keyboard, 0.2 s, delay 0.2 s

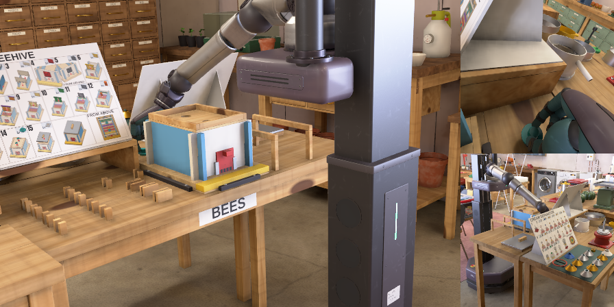R -289 461 1695, -3 94 -34, -100 0 8, 4, tips 15 32 124, 16 60 125, 7 43 69, -10 40 61, -21 40 55. Base. Camera 501, -1 28 96, 100 5 0

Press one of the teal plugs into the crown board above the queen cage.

> d4 r47 s2 x4 middle 0 0 -1 ring 0 1 -1 little 0 0 -1
